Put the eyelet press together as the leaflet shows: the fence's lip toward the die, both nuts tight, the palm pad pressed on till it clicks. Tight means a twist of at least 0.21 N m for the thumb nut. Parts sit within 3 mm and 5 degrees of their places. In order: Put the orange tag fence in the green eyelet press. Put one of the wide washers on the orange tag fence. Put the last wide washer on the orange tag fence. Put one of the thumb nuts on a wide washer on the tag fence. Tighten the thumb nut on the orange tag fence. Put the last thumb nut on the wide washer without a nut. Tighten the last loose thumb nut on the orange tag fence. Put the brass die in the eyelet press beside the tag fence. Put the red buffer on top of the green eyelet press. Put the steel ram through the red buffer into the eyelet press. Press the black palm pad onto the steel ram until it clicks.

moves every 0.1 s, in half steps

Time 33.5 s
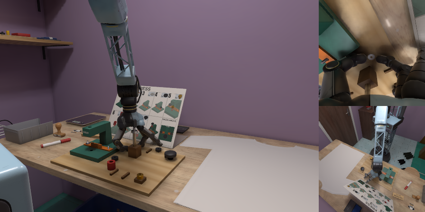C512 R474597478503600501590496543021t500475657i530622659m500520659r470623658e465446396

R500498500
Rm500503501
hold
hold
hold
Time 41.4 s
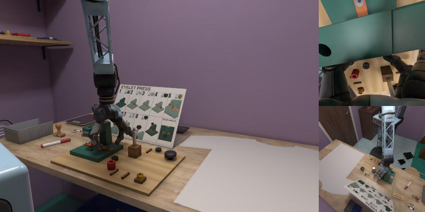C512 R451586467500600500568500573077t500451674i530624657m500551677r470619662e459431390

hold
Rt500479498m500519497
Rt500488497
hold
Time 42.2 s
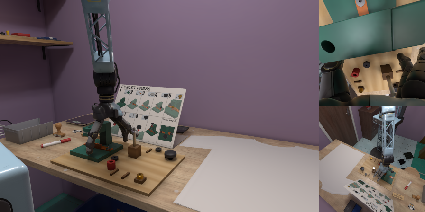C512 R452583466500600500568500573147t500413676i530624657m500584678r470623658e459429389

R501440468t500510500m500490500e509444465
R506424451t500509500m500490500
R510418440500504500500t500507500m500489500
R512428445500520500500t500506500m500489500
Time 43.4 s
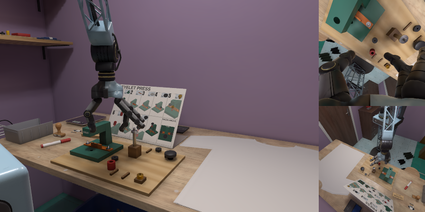C512 R457561449500600500600500509080t500440676i530624657m500544678r470622660e452405373

R507516503500548500500t500510500m500495500
R507520503500546500500t500509500m500495500
R507522503500546500500t500510500
R509524505501544498500t500511500m500498500
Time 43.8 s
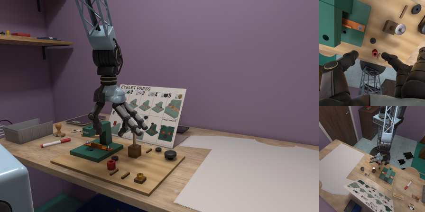C512 R459565449500600500596500474063t500451676i530624657m500537678r470622660e448408376

R506528507503542499500t500502500m500498500e487518517
R506534507502540501500t500502500i500497502m500494499r500501499
R507536505500538500500t500502500i500501500m500500499r500503497
R505536504500532500500t500505500m500501500
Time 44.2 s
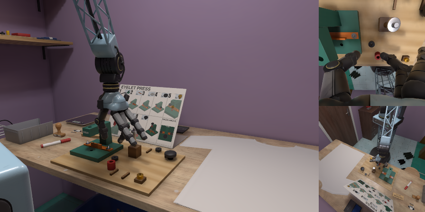C512 R460572451500600500584500446055t500455676i530623658m500534678r470621661e445413380

R500536504500528500500t500505500
R505534504501522498500t500501499m500499500
R504532501501516498500t500503499i500496504m500494499r500502498
R499524502502512501500t500502500i500500501m500501500r500505496
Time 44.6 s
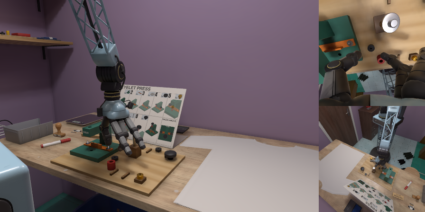C512 R460580452501600500574500432052t500459676i530625657m500534678r470620661e443418384

R500518500502508501500
R502512501
R500508500500502500500t500501500
R500506500500502500500
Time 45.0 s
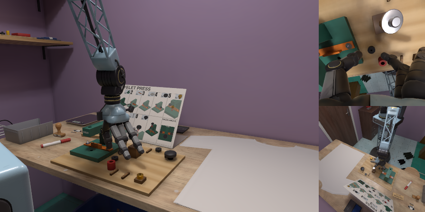C512 R460583452500600501571500429052t500461676i530624658m500536678r470623658e443420385

R501508498500504500500
R501508498
R501506498500502500500
R500504500
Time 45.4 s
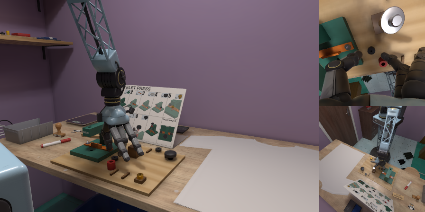C512 R460584452500600501569500428052t500461676i530624658m500536678r470624658e443421386

hold
hold
hold
R501504498t500503500m500497500r500501499
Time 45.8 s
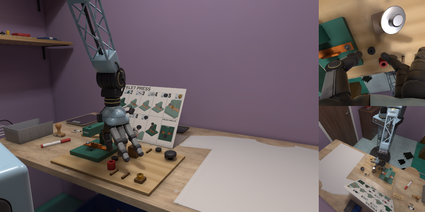C512 R460585452500600501569500428052t500461676i530624658m500536678r470624658e443422386

R500512500t500505500m500495500
R500524500
R500530500t500505500m500495500
R500526500t500505500m500495500
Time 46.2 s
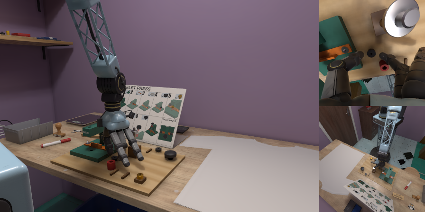C512 R460590452500600500569500428041t500466676i530624658m500531678r470623659e443425388

R500518500t500505500
Rt500505500m500495500
Rt500505500m500495500
Rt500505500
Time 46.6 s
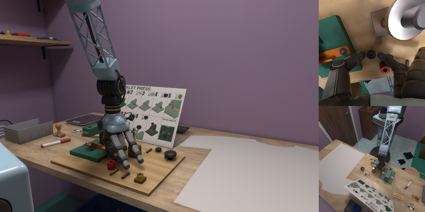C512 R460591452500600501569500428030t500472676i530624658m500525678r470623659e443427389

Rt500505500m500495500
R500500500t500505500m500496500
Rt500505500m500495500
Rt500502499m500497499
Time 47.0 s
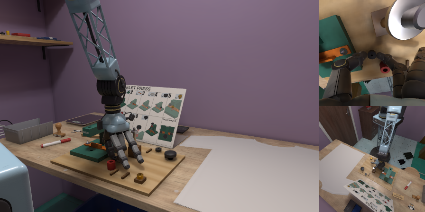C512 R460591452500600501569500428024t500475676i530624658m500523678r470623659e443426389

Rt500505498i500498502m500491497r500499501
Rt500508496i500493506m500486494r500494505
Rt500509497i500490508m500486495r500491507
R500498500t500509497i500490508m500485495r500491507
